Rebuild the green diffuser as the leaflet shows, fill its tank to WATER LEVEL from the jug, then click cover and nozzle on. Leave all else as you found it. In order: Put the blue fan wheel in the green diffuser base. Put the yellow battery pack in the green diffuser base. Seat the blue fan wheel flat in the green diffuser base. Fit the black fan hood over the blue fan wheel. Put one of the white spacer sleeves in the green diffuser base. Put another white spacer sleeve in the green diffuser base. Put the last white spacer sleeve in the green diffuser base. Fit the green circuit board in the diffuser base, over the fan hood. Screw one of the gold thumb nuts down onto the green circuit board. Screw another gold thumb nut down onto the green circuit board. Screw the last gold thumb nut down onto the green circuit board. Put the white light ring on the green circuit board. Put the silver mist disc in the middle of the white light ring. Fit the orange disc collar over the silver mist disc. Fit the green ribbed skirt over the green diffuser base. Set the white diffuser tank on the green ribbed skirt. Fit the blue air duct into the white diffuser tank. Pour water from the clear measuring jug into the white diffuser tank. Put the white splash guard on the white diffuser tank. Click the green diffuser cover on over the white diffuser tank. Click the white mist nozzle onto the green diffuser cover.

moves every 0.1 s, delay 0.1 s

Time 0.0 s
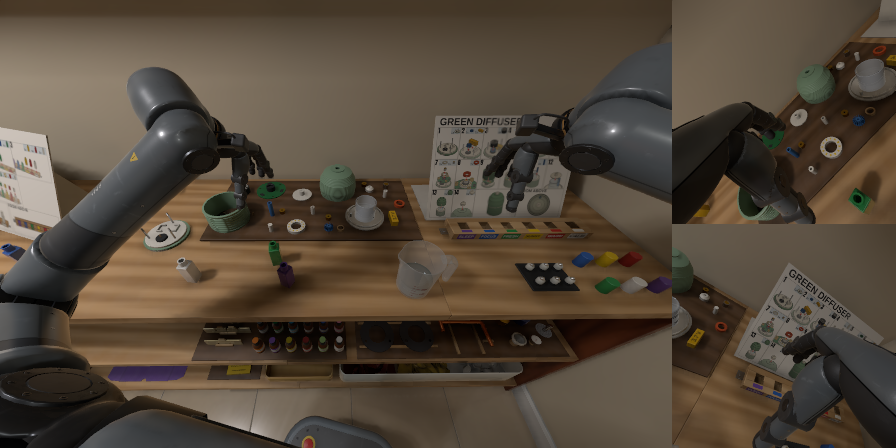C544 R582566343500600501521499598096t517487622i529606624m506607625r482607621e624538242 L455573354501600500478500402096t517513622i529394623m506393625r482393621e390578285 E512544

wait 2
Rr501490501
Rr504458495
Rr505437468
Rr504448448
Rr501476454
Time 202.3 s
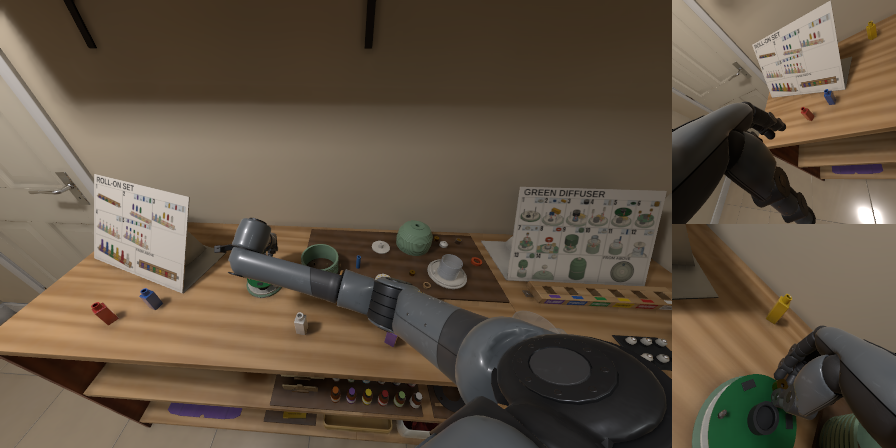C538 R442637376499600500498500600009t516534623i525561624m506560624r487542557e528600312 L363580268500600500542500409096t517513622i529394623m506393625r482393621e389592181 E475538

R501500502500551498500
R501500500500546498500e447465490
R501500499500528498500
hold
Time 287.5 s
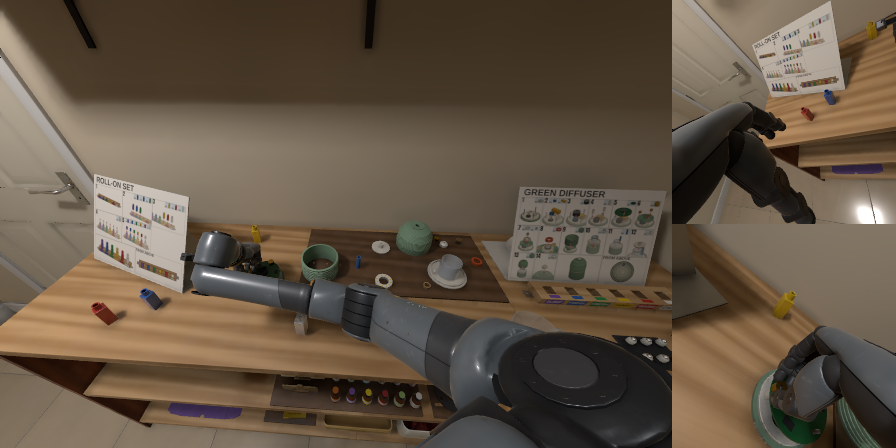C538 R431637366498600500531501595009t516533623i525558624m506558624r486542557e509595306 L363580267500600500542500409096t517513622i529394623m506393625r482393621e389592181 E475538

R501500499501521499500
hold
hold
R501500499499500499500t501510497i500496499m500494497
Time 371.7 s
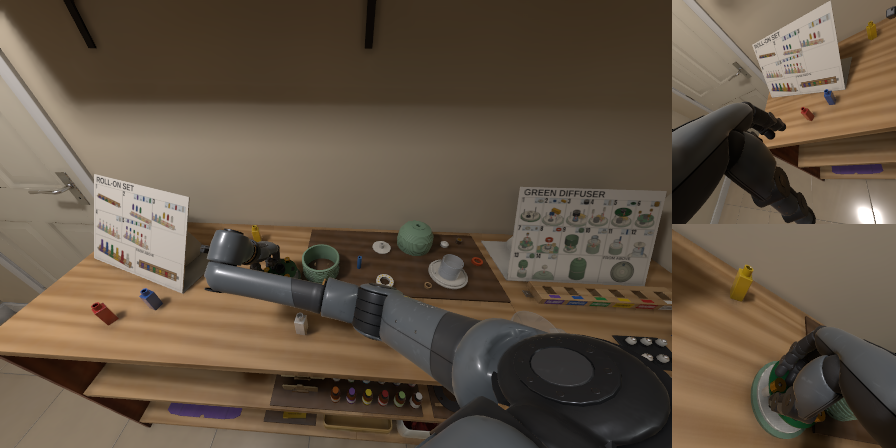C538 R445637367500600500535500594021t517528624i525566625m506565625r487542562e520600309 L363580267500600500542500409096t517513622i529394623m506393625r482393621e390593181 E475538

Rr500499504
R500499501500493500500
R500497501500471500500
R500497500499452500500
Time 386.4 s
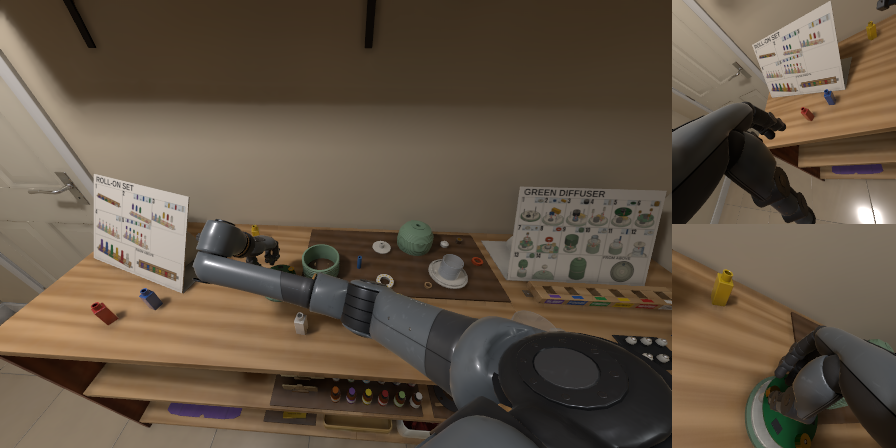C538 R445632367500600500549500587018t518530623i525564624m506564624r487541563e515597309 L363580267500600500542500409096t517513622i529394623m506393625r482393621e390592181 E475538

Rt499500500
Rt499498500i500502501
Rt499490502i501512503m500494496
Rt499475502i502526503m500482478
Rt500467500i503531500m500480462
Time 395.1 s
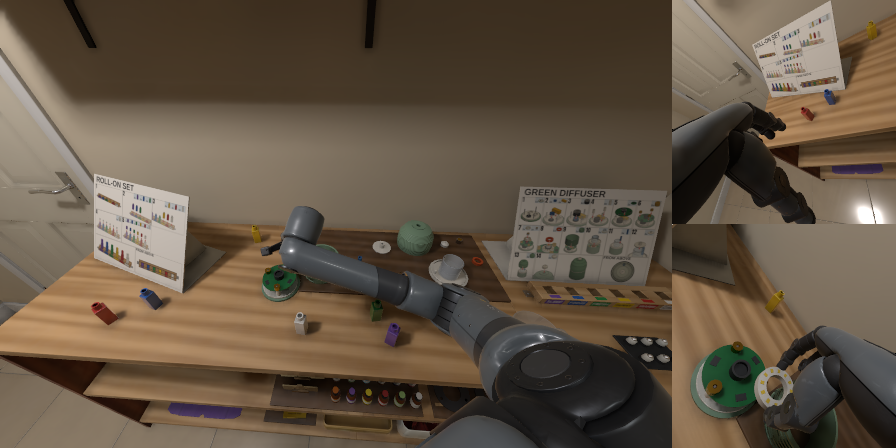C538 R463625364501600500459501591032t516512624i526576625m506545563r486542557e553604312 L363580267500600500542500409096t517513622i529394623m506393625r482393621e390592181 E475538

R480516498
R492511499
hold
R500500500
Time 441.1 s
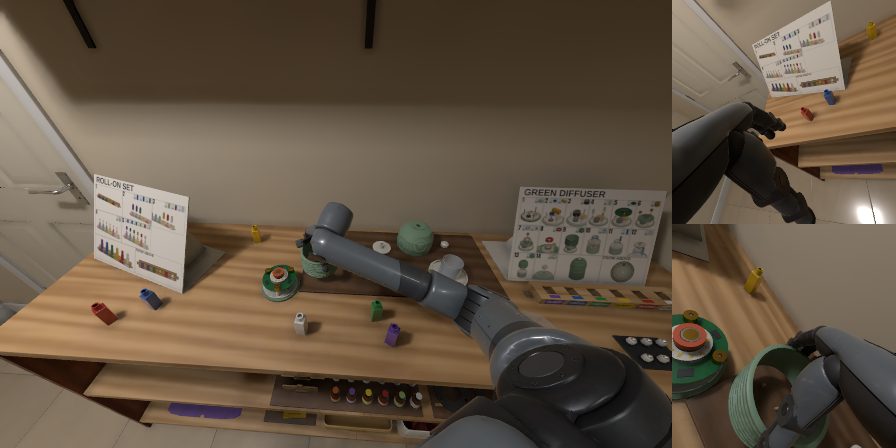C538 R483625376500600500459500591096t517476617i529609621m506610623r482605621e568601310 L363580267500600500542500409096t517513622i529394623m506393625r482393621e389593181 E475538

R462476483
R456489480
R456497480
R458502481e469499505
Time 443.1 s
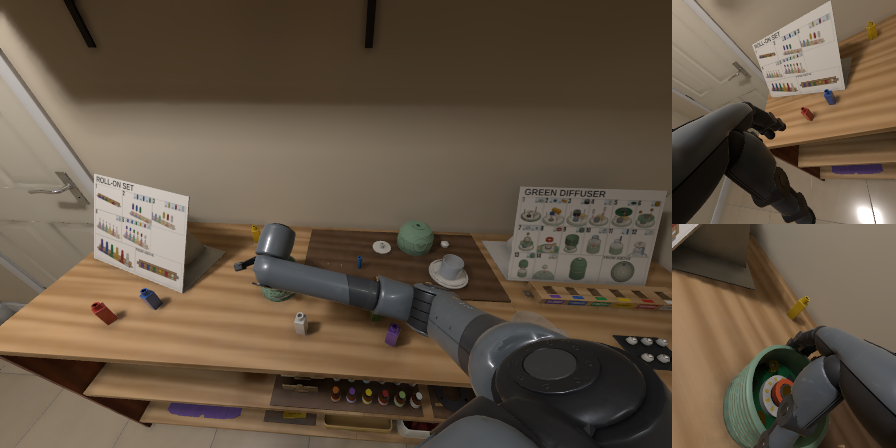C538 R453635362502600499458502591096t517475616i529608621m506609623r482604622e547604311 L363580267500600500542500409096t517513622i529394623m506393625r482393621e390592181 E475538

R500505501i501490503m500491502r500495501
R500505500i501490503r500495501
R500504499i501490503r500495501
Ri501490503r500495501
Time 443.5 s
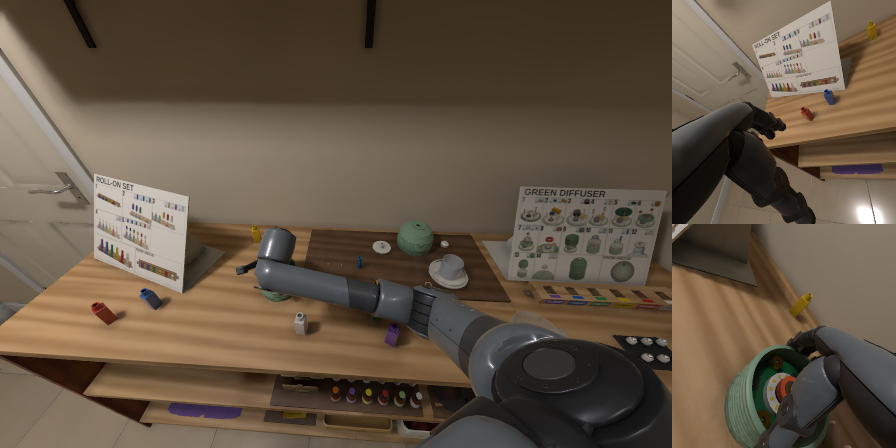C538 R453637363501600499458501591096t517475616i529608621m506609623r482604622e548605311 L363580267500600500542500409096t517513622i529394623m506393625r482393621e389592181 E475538

Ri501490503r500495501
Rt497507503i501490503r500495501
Rt498507503i501492502m500493501r500496501
Rt499502501i500498501m500498500r500499500
R500501500t501500500i500501500m500501500r500501500
Rt500498499i500501499m500501499r500501500
Rt500498499i500501499m500501499r500502500
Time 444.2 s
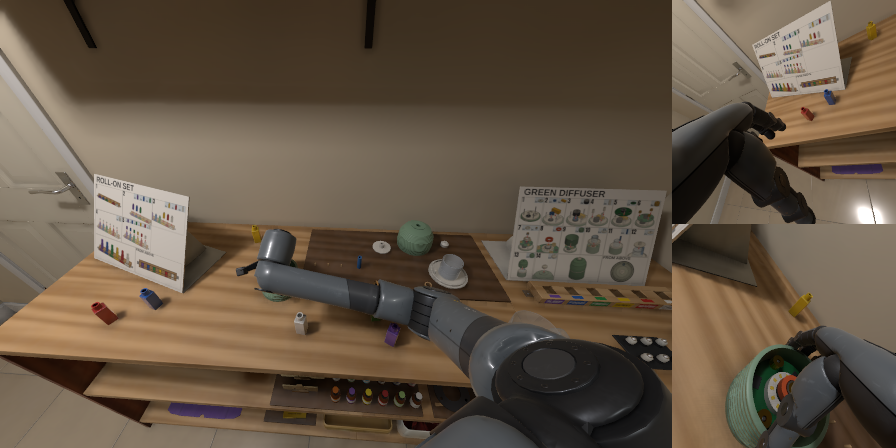C538 R453637363501600500458501591096t518474616i530611620m506611623r482605621e548605311 L363580267500600500542500409096t517513622i529394623m506393625r482393621e389593181 E475538

R500500500t500497498i500501499m500502498r500502499
R500498500t500497496i501507496m500507496r499506497
R500493501t500498496i501509495m500511493r499508495
R501488501t500500496m500509494r499512492
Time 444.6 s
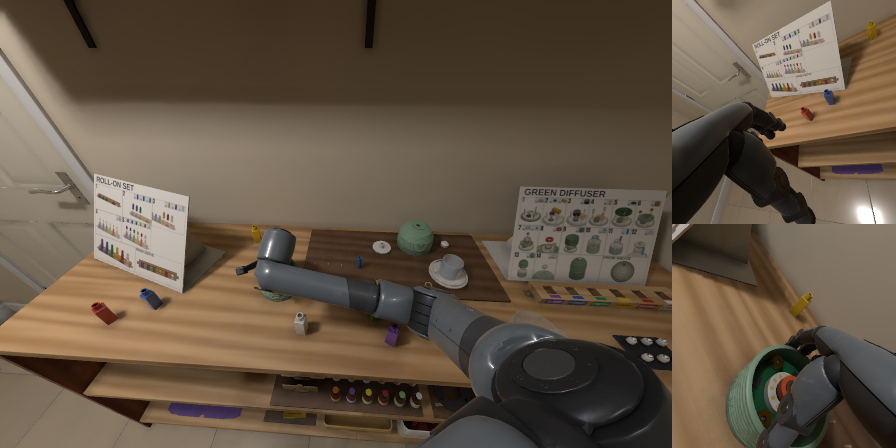C538 R453637363501600499458502591096t517469612i530614618m506615620r482610619e547605311 L363580267500600500542500409096t517513622i529394623m506393625r482393621e389592181 E475538

R502481500500501500500t500500498r499509494
R503477500t500500502i500502499r499507496e501493506
R503485500t499500502e502494505
R501495500t499500503r500502499
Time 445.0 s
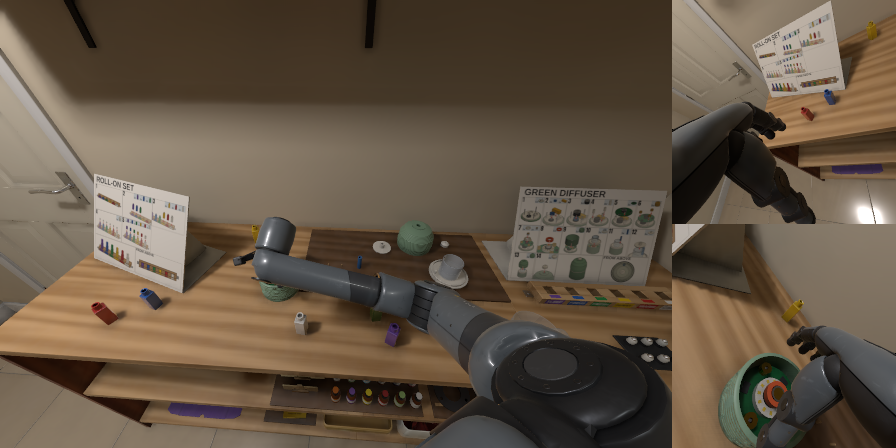C538 R454629363501600499459501591096t517469611i531620614m506622615r481621612e548603312 L363580267500600500542500409096t517513622i529394623m506393625r482393621e389593181 E475538

hold
hold
Rt500499499
Rt500498499i500498501m500499501r500498501
Rt500504502i499494505m500495504r502477506
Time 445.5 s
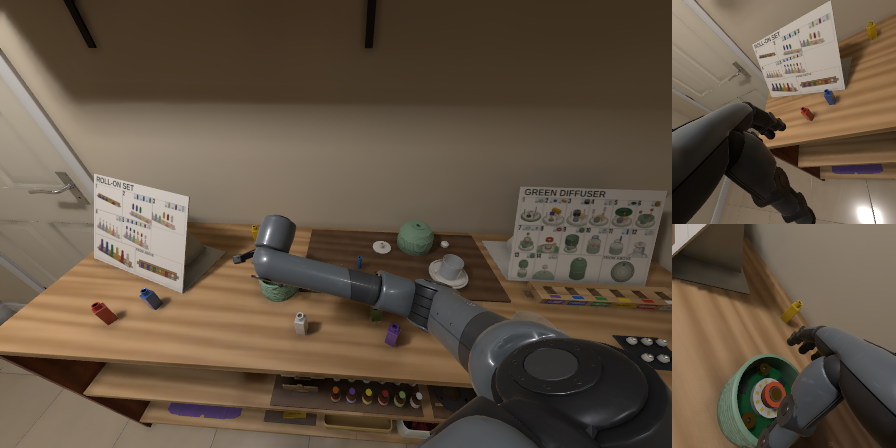C538 R454628363501600499459502591096t517472615i531621614m506622615r480622612e548603313 L363580267500600500542500409096t517513622i529394623m506393625r482393621e390592181 E475538

Rt500511506i499490507m500490507r506438495
Rt500513506i499489507m500487508r506426469
Ri499490505m500489506r504446452
Rr501478465
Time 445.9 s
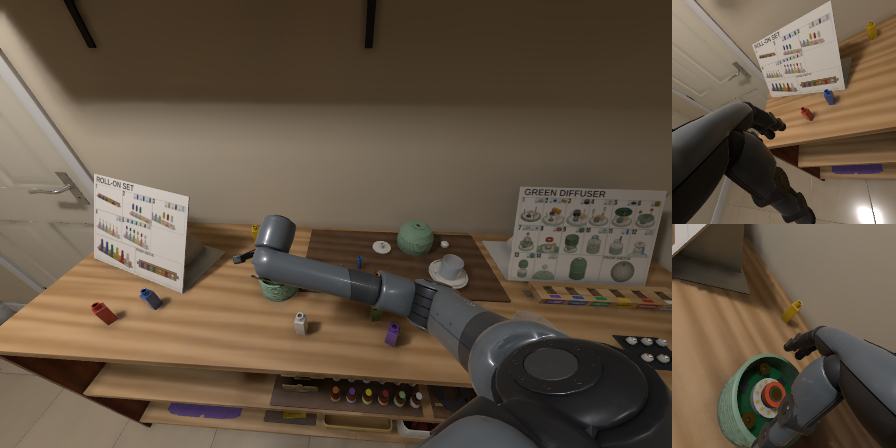C538 R454629363501600499459502591096t517483620i530611622m506611623r487551596e548603313 L363580267500600500542500409096t517513622i529394623m506393625r482393621e389593181 E475538

hold
Rr500499493
R502499500t500503501i500498501m500497500r500500495
R512495501500502500500t500508502i499492501m500492500
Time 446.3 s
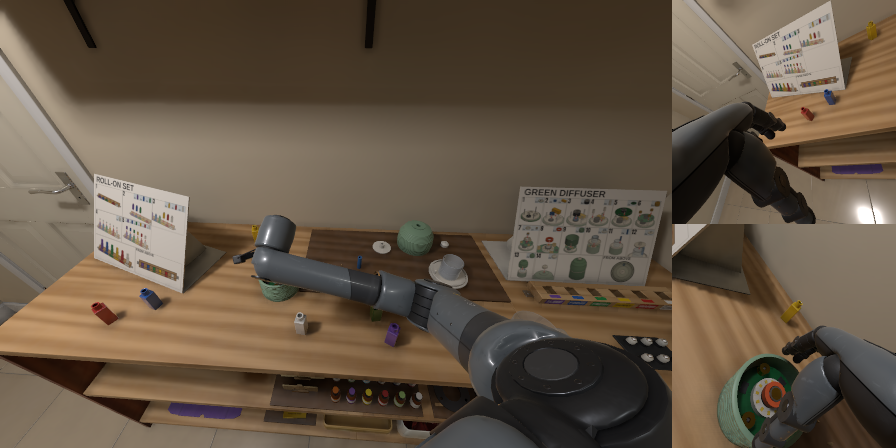C538 R454628363501600499459502591096t517487622i529606624m506606625r487540568e548603313 L363580267500600500542500409096t517513622i529394623m506393625r482393621e390593181 E475538

R524490501500505500500m500499500
R537490502500507500500t500509502i500496501m500495500r500500498
R547492503500509500500t500502500i500499500m500498500r500500499
R552494504500510500500t500504500i500496500m500495500
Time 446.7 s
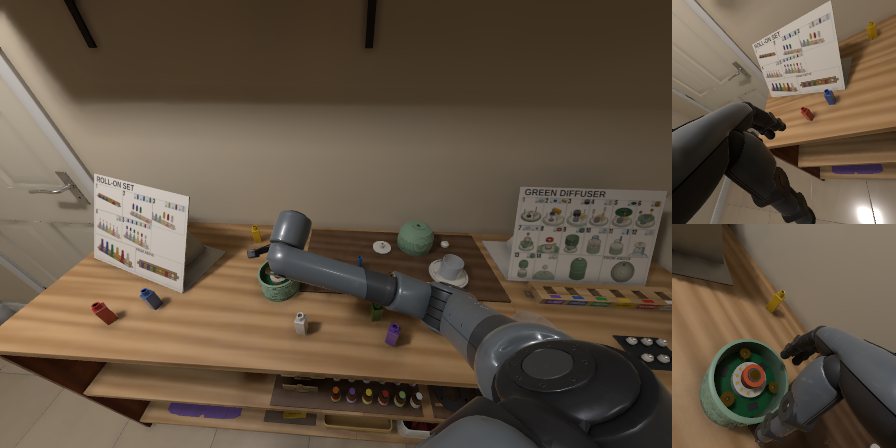C538 R469624364501600499469501595086t517497624i528599625m506600625r487540566e559604310 L363580267500600500542500409096t517513622i529394623m506393625r482393621e390593181 E475538

R552496504500510500500m500495500
R552499503500509499500t500506501i500498500e537498486
R552500503500509499500t500515501i500494501m500492500r500500498e538496485
R552500503500509500500t499501500i500499500m500499500r500501500
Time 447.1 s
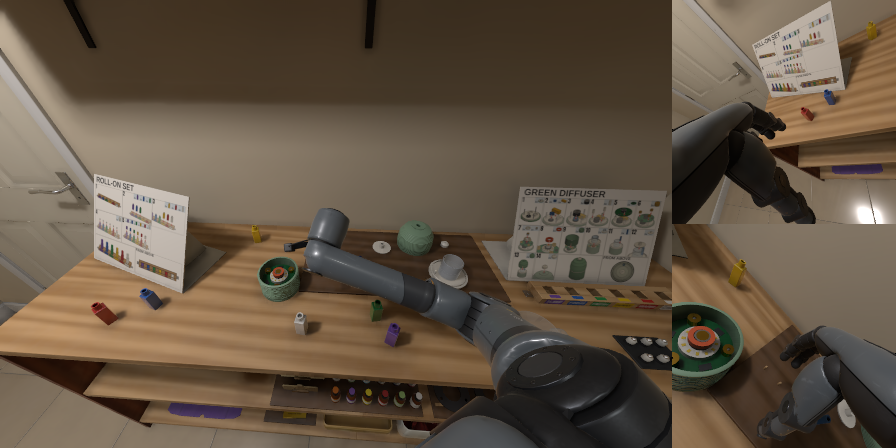C538 R493624365500600499483501599074t517503625i528594625m506594625r487540566e575604304 L363580267500600500542500409096t517513622i529394623m506393625r482393621e390593181 E475538

R552499503500509499500t499495499i500501500r500500501
R553499503500509499500
R552500503500509500500
R551500503500509500500
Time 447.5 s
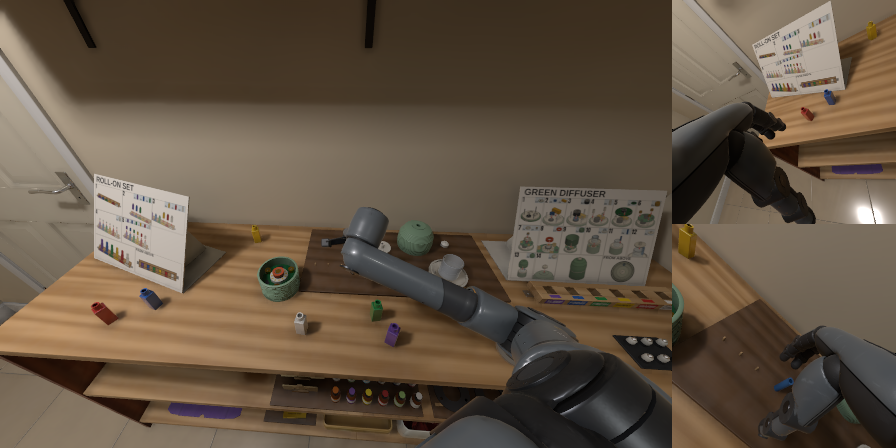C538 R516623367500600500497500600079t516499624i528594625m506595625r487540567e590602293 L363580267500600500542500409096t517513622i529394623m506393625r482393621e389593181 E475538

R551500503500510499500
R552500502500510499500
R552500502500509499500e522491475
R551499502500509499500e519491476
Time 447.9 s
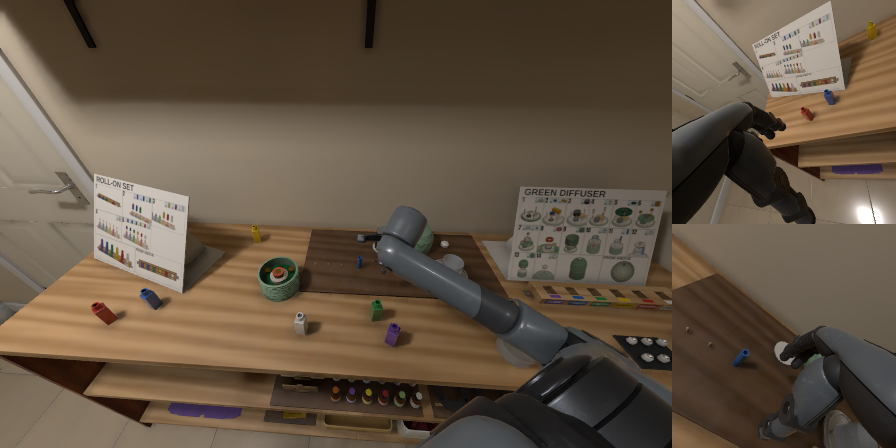C538 R539623368500600500511500599080t516499624i528594625m506595625r487540567e600599282 L363580267500600500542500409096t517513622i529394623m506393625r482393621e389593181 E475538

R552499502500509500500e516493476
R552500502500509500500
R552500502500509499500
R552500502500510499500
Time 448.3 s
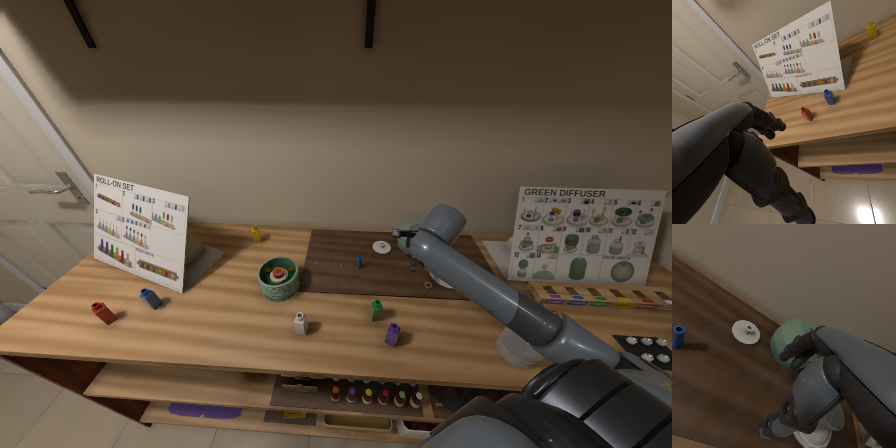C538 R559623368500600500523501597080t516499624i528594625m506595625r487540567e605597274 L363580267500600500542500409096t517513622i529394623m506393625r482393621e389593181 E475538

R551499502500510499500
R550499502500509499500
R548500502501508500500e505496486
R540500501501507500500
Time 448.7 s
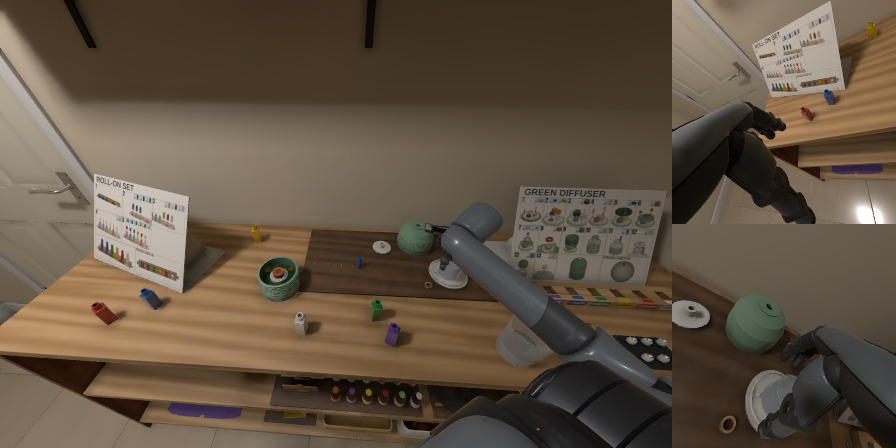C538 R582623369500600499537501593080t516499624i528594625m506595625r487540567e608596266 L363580267500600500542500409096t517513622i529394623m506393625r482393621e389593181 E475538

R529500500500505499500
R515500500500503499500
hold
hold
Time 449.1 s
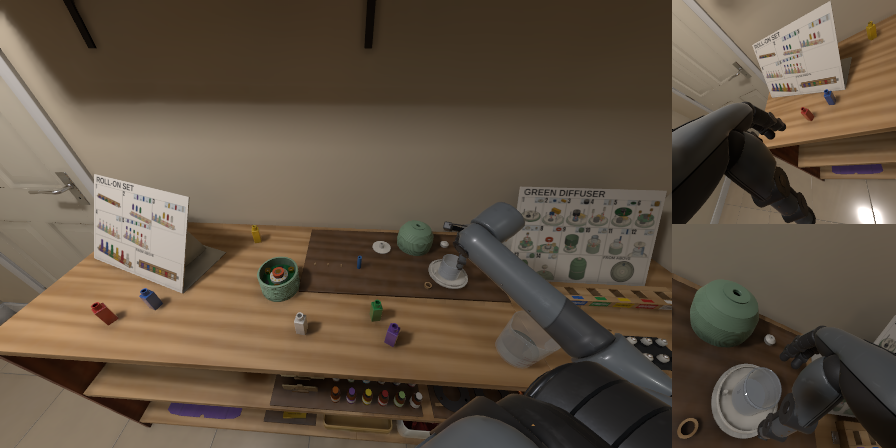C538 R593623369500600500543500590080t516499624i528594625m506595625r487540567e609596262 L363580267500600500542500409096t517513622i529394623m506393625r482393621e389593181 E475538

hold
hold
hold
R498506503
R496513505
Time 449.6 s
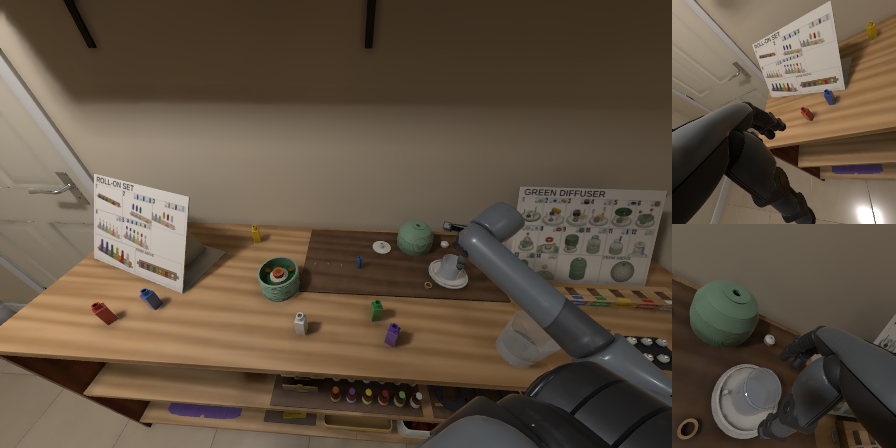C538 R592624370500600500543500590080t516499624i528594625m506595625r487540567e609596263 L363580267500600500542500409096t517513622i529394623m506393625r482393621e389593181 E475538

R497520505
R498526503
R498525501
R500518500
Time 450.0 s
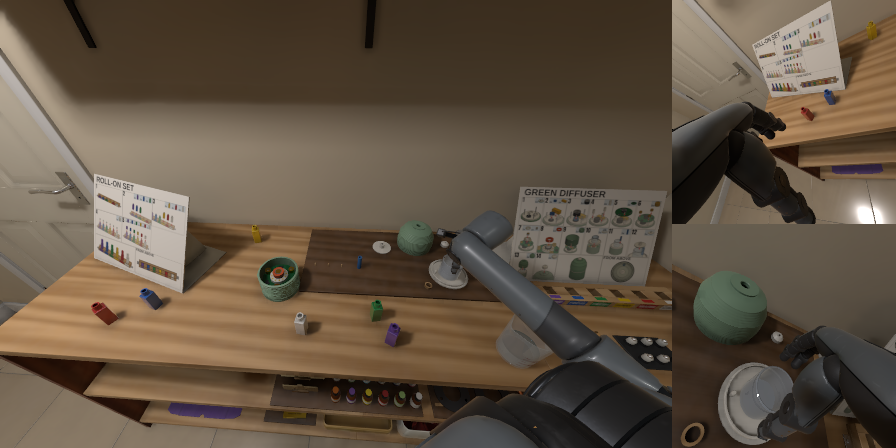C538 R591633371500600500543500590080t516499624i528594625m506595625r487540567e607599262 L363580267500600500542500409096t517513622i529394623m506393625r482393621e389593181 E475538

R500509500
hold
R500500500
hold
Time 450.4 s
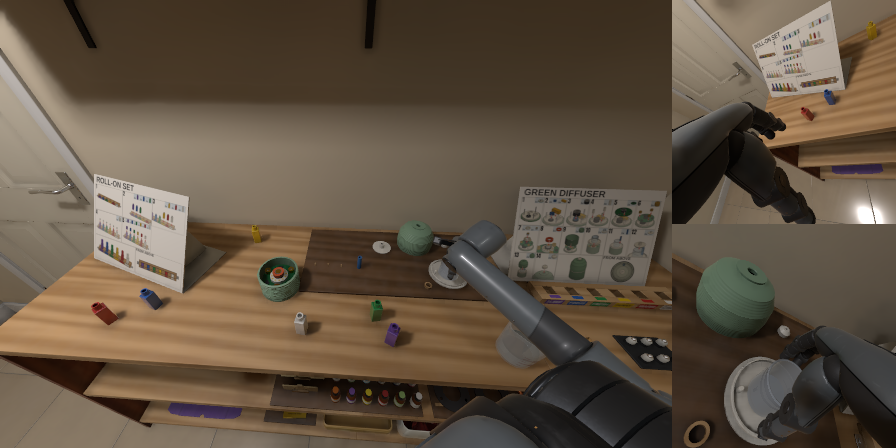C538 R591637371500600500543500590080t516499624i528594625m506595625r487540567e606599262 L363580267500600500542500409096t517513622i529394623m506393625r482393621e389593181 E475538

Rt501502500i500499500m500497500
Rt501504500i500497500m500495500
Rm500495500
Rt500504500i500497500m500495500
Rt500504500i500497500m500495500
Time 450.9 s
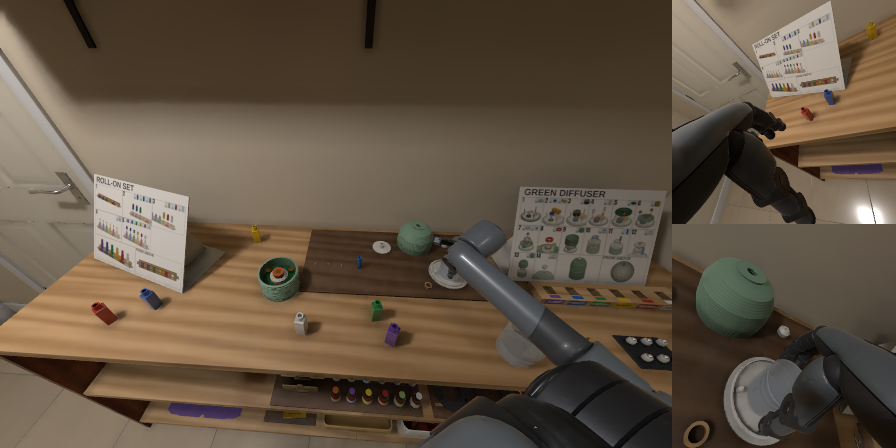C538 R591637371500600500543500590071t517503624i528592625m506589625r487540567e606599262 L363580267500600500542500409096t517513622i529394623m506393625r482393621e389593181 E475538

Ri500497500m500495500
Rt500504500i500497500m500495500
Rt500504500i500497500m500495500
Ri500497500m500495500
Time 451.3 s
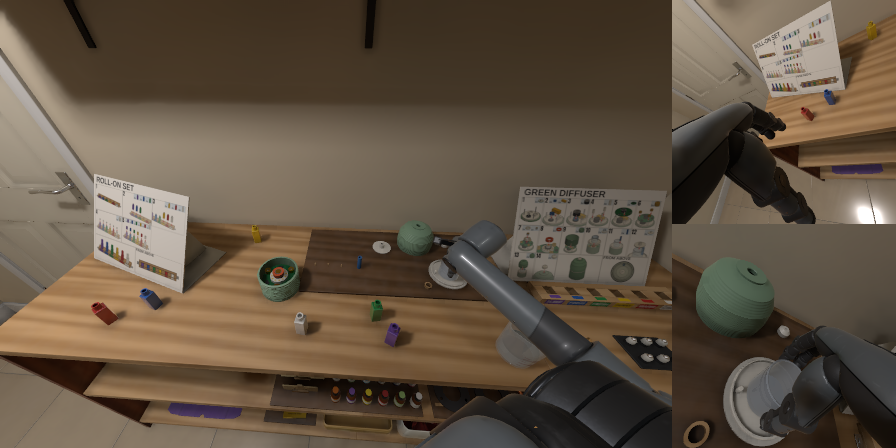C538 R591637371500600500543500590062t517507624i527588625m506583625r487540567e606599262 L363580267500600500542500409096t517513622i529394623m506393625r482393621e389593181 E475538

Rt500503500i500497500m500495500
Rt500499500i500497500m500501500
Ri500497500m500501500
Ri500496500
hold
Ri500496500
Ri500495500
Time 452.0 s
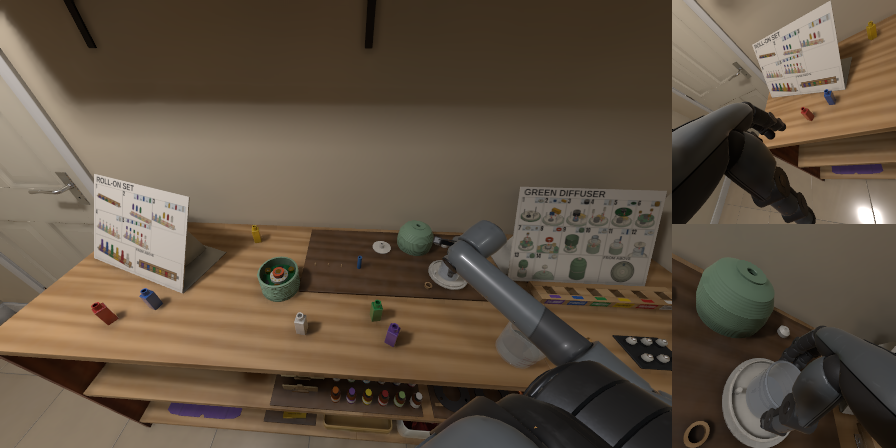C538 R591637371500600500543500590059t517507624i527582625m506583625r487540567e606599262 L363580267500600500542500409096t517513622i529394623m506393625r482393621e389593181 E475538

Rt500503500i500499500m500498500
Rt500512500i500497499m500494499r500501498
Rt501520499i500493499m500491498r500500497
Rt501520498i499491499m500491498
R500499500t501520498i499489499m500489498r500500497
